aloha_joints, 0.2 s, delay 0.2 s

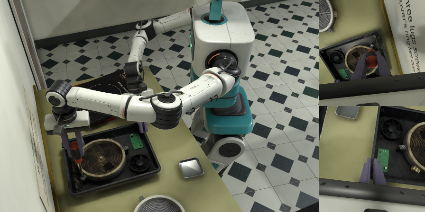R joints 72 2 -90 88 -95 62 -28, 337 187 56, -18 46 -87, 93 36 0, 8. L joints 106 52 -104 65 -81 93 113, 544 433 201, 0 0 -100, 98 20 0, 27. Torso joints 363. Base. Camera 248 1107 1035, 2 -74 -68, -100 -3 0
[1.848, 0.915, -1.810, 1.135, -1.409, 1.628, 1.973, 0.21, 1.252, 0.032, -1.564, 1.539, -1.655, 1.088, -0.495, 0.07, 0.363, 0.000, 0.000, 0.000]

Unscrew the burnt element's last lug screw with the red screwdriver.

[1.869, 0.914, -1.856, 1.139, -1.385, 1.606, 2.767, 0.00, 1.253, 0.027, -1.563, 1.531, -1.640, 1.099, -0.511, 0.04, 0.363, 0.000, 0.000, 0.000]
